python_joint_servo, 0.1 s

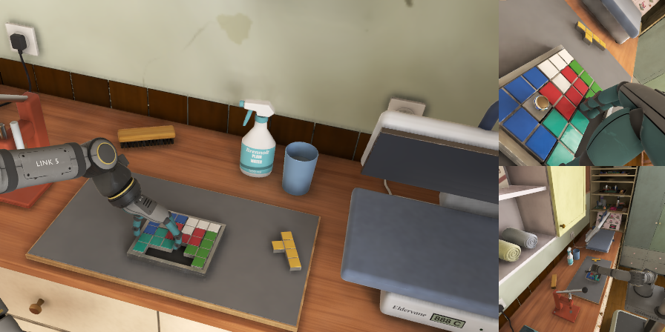R joints -70 56 -73 104 19 58 86, 467 8 906, 2 1 -100, 2 -100 -1, 75, tips 12 -2 104, 18 85 105, 4 85 105. Torso joints 536. Base. Camera -159 -302 1656, 76 16 -62, 26 -96 8
arm.servo_j([-1.219, 0.973, -1.267, 1.817, 0.333, 1.009, 1.492])
arm.gripper.move(0.075)
arm.move_thumb(0.012, -0.002, 0.104)
arm.move_index(0.018, 0.085, 0.105)
arm.move_middle(0.004, 0.085, 0.105)
torso.move(0.536)
base.move(0.000, 0.000, 0.000)

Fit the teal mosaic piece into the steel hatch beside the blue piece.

arm.servo_j([-1.194, 0.937, -1.294, 1.818, 0.304, 0.993, 1.434])
arm.gripper.move(0.080)
arm.move_thumb(0.012, -0.008, 0.104)
arm.move_index(0.018, 0.088, 0.104)
arm.move_middle(0.004, 0.087, 0.105)
